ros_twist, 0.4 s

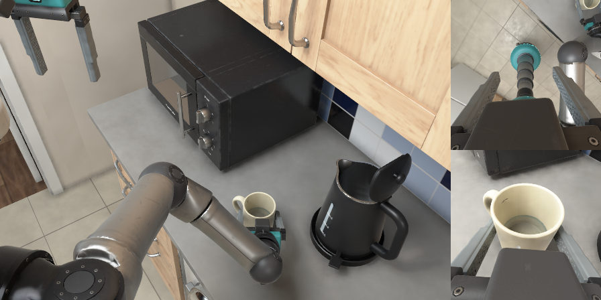R 475 -345 959, 86 17 -47, 18 -98 -1, 80. L 337 -36 1453, 0 0 -100, 0 -100 0, 80. Camera -172 -398 1861, 68 14 -72, 20 -98 -1

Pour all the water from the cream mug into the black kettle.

right_twist: {linear: {x: 0.006, y: 0.002, z: -0.005}, angular: {x: 0.00, y: 0.00, z: 0.00}}
right_gripper: {position: 0.080}
left_twist: {linear: {x: 0.000, y: 0.000, z: 0.000}, angular: {x: 0.00, y: 0.00, z: 0.00}}
left_gripper: {position: 0.080}
